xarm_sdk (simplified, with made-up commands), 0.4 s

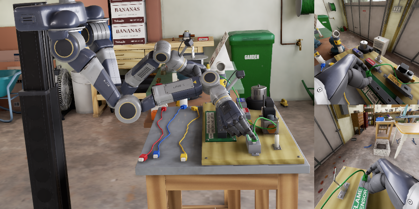R 697 -298 76, 62 -4 -78, -8 -100 -1, 5, tips 15 33 124, 16 62 125, 7 45 62, -10 43 56, -22 42 51. L 567 24 174, 56 -27 -78, -46 -89 -3, 6, tips 15 -31 124, 15 -61 125, 7 -45 63, -10 -43 56, -22 -41 51. Base. Camera 548 -1758 556, -11 96 -24, 99 10 -5
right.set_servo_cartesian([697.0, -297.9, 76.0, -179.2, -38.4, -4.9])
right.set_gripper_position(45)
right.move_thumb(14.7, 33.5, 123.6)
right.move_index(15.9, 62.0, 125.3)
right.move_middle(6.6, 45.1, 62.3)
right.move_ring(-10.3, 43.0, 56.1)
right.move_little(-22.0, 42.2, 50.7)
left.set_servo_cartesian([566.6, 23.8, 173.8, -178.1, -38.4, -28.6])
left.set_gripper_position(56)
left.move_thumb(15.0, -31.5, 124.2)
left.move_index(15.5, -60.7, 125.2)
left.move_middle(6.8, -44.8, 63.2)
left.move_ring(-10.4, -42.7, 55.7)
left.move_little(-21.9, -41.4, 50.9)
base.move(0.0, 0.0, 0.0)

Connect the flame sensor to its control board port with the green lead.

right.set_servo_cartesian([696.8, -297.1, 64.6, -181.7, -38.0, -3.4])
right.set_gripper_position(0)
right.move_thumb(19.3, 65.5, 108.6)
right.move_index(21.9, 29.0, 109.3)
right.move_ring(-10.6, 42.5, 55.9)
right.move_little(-21.6, 42.2, 50.6)
left.set_servo_cartesian([566.6, 23.6, 173.8, -178.1, -38.5, -28.7])
left.set_gripper_position(0)
left.move_thumb(17.0, -50.5, 118.1)
left.move_index(18.4, -43.0, 118.4)
left.move_middle(6.7, -44.3, 63.8)
left.move_ring(-10.6, -43.1, 55.5)
left.move_little(-21.3, -41.0, 51.7)
